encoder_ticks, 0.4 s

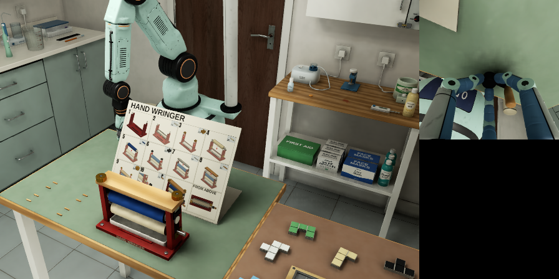R joints 16 22 145 -2 21 83, 202 -74 30, -24 2 -97, -12 -99 1, 21, tips 0 -18 146, 16 9 146, -16 9 146. Torso joints 301. Base. Camera 1246 833 816, -76 -41 -50, -48 88 1
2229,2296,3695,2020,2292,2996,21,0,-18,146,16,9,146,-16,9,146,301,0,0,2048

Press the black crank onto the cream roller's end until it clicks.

2274,2296,3687,2119,2306,3036,6,0,-11,143,7,4,142,-6,3,141,301,0,0,2048
